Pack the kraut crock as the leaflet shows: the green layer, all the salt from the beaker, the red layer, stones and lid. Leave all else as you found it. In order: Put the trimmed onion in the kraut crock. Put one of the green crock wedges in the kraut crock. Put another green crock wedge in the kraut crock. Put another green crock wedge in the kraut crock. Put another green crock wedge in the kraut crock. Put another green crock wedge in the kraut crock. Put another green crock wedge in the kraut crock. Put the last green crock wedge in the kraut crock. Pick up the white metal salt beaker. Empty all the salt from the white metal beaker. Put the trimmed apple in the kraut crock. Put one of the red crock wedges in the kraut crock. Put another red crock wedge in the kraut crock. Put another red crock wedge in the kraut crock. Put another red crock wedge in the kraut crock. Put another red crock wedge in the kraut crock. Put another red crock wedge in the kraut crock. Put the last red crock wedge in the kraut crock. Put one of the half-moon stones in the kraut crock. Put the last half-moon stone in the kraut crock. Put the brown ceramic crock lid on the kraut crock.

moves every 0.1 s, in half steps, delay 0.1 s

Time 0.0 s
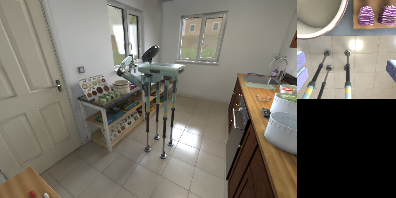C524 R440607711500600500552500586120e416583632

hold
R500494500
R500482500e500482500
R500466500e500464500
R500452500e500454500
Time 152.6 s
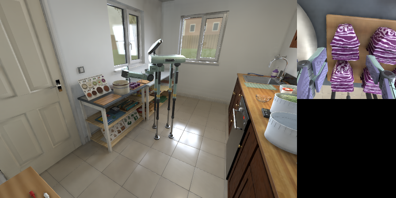C524 R417654746508600496542500591065e422596658

R497542501
R500534500
R502518501
R503506499
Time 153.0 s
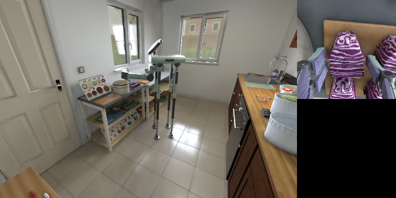C524 R416663746508600496542500591065e422600658

hold
R498500499
R498500499500500500475
R500500500
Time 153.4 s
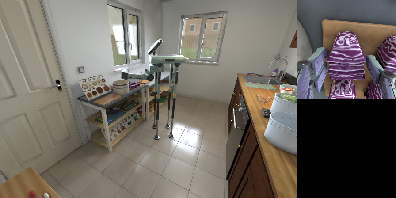C524 R416663746508600496542500591065e422600658

hold
hold
hold
hold
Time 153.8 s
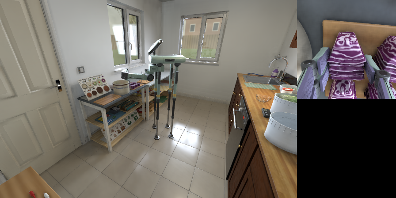C524 R416663746508600496542500591053e422600658

hold
hold
R500496500
R500476500
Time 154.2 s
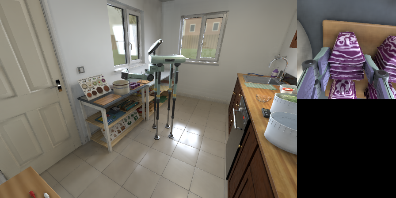C524 R416663746508600496542500591052e422600658

R500448500500496500500
R500418500500484500500e512452498
R499398497500468500500e519438497
R497398497501444498500e525436493
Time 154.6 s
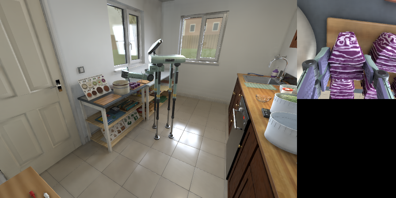C524 R416650745508600497534500594052e424590658

R495408496501424498500
R492408492500412500500e524456488
R490414487500410500500e523466486
R476430469501410498500e528474473
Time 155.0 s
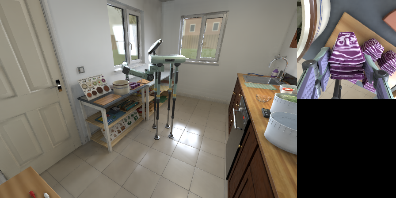C524 R415629744508600502478499598052e430580655

R462448450499412497500e529490462
R452472437500412500500e534496454
R448492431500414500500e537494452
R446500430498414499500e529508456
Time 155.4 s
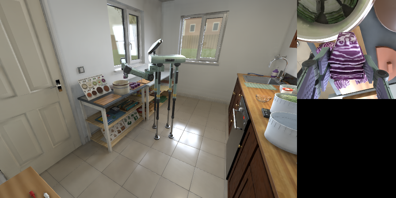C524 R407620733506600508422500563052e437578645

R449504434498418499500e526510463
R459504446499436502500
R474500463499458502500
R488498482499478502500
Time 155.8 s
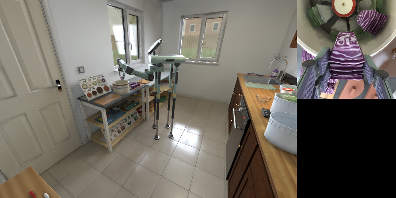C524 R397620720501600510401500514052e442579639

R495500496
hold
hold
R502522505
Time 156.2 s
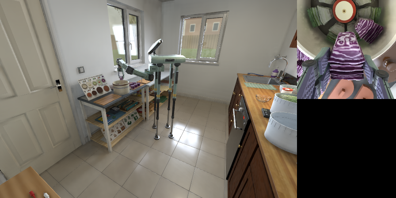C524 R396621719500600509400500508052e443578639

R503550510499500497500
R501584513
R500600515
R500592511
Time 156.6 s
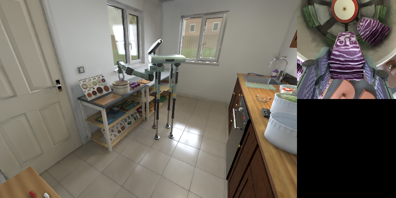C524 R396634721502600508400501508052e440585638

R501572503
R503556499
R500540500
R500522500
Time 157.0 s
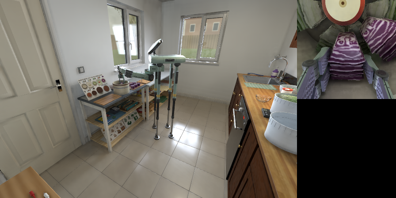C524 R396649722502600509400501508052e438591637

hold
hold
hold
R500500500
R500500500500500500510
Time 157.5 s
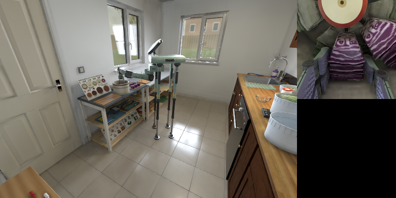C524 R396651722501600509400501508052e438591637

R500500500500500500507
hold
hold
R500490500
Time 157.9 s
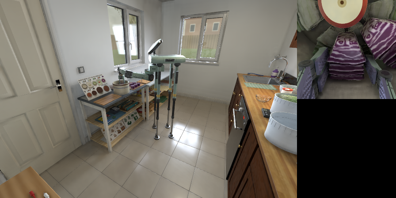C524 R396651722501600509400501508059e438591637

R500470500
R500444496
R499422491
R505410498500496500500
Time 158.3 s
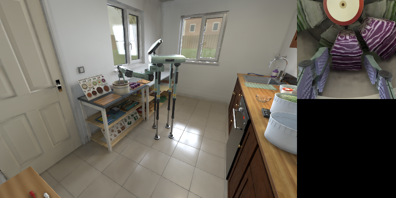C524 R396640721501600509400500508059e440586637

R513410516500488500500e499468517
R527430546500472500500e483478530
R541468580498454499500e465494544
R548500600498442499500e456494560
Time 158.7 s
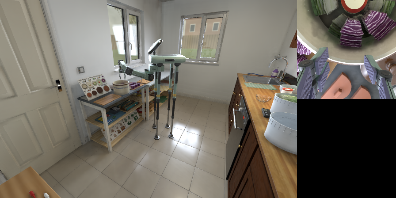C524 R402626730499600509401500488059e437581643

R550516605498436499500e452498569
R548528598494438498500e446512579
R548546593490440494500e444514594
R543558585487442490500e455500598
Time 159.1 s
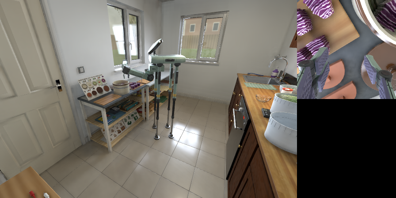C524 R412632752498600503417500445059e426582661

R540562577486446488500e466498594
R534554564489454489500e465526579
R524542547493466491500e472538551
R513524527498480495500e486522529
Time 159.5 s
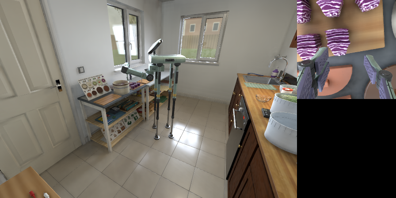C524 R419643765507600495440500420059e419586678

R506510511
R502500501500498500500
hold
hold
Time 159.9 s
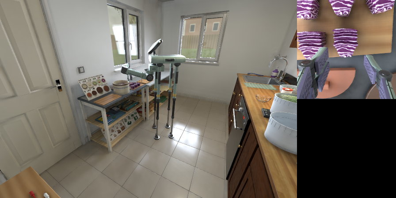C524 R420645767508600494443500418059e418587680

hold
R510514496500500500509
R520530489
R526542485500498500500
R528548485
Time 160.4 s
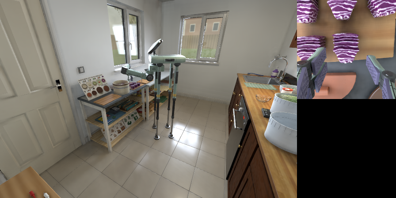C524 R424650765508600494444499417068e418588678

R519550491
R508548497
R503542499
R500534500
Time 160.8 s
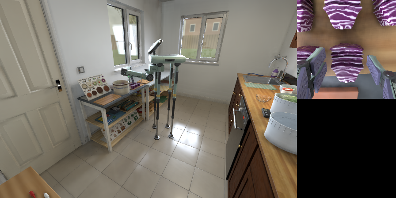C524 R426660764508600494444499417068e417592677

R500520500
hold
hold
hold
hold
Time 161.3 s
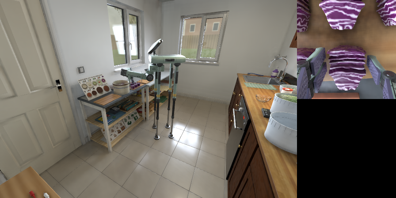C524 R426663764508600494444500417068e417594677

R500500500500500500472
hold
hold
hold
hold
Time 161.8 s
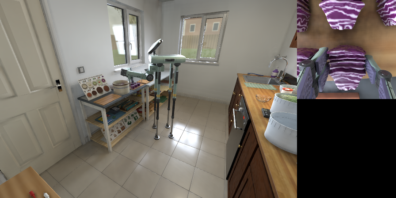C524 R426663764508600494444500417055e417594677

hold
hold
hold
R500498500
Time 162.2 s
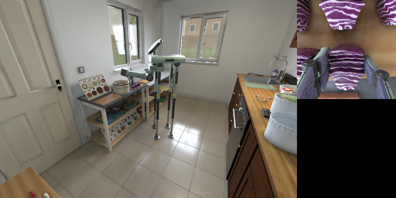C524 R426663764508600494444500417052e417594677

R500480500
R498454499
R492422492502508501500
R488402482500522500500
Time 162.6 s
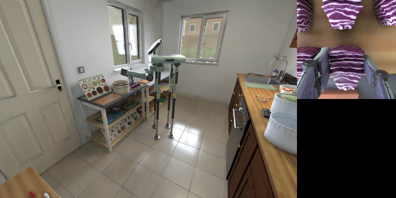C524 R426656763508600495444500417052e418589676

R475400466500548500500
R465408453500570500500e511492468
R458412444498580499500e510502465
R458416439498582499500e514494467
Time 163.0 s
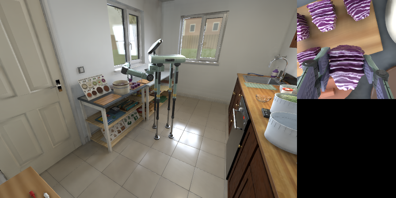C524 R420635755505600493416500446052e421586669

R453426435498582499500e524478458
R445440428499582502500e529478449
R437464416499582502500e534486438
R435484411500582500500e538490434
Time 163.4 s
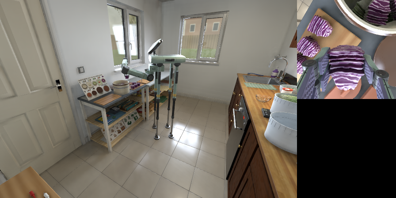C524 R409621741500600492400500504052e427583658

R433496410500582500500e538500434
R433502410499580502500e540498439
R433504410499580502500e534512443
R434502408499582502500e537508448
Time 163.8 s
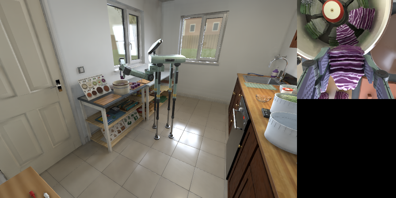C524 R395620721495600493420500560052e435584644

R437502411500580500500e531512456
R440500419500574500500e524510467
R454502438499556502500e523498477
R472502458499538502500e517496485
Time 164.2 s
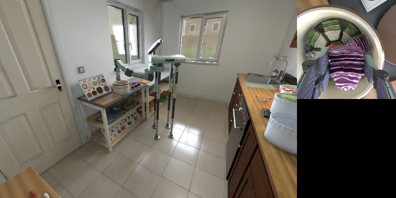C524 R382621703493600498464499593052e441585636

R486500481499522502500
R495498496
hold
hold
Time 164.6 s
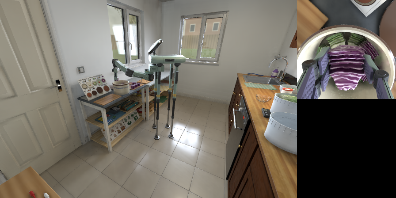C524 R379621699491600498477500597052e442585635

R496524500
R490552498
R486582497
R488600497500498500500
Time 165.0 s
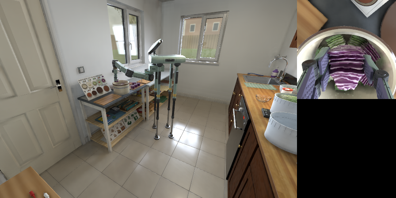C524 R377628699491600498477500597052e441590634

R492596499
R497574501
R500554500
R503540499
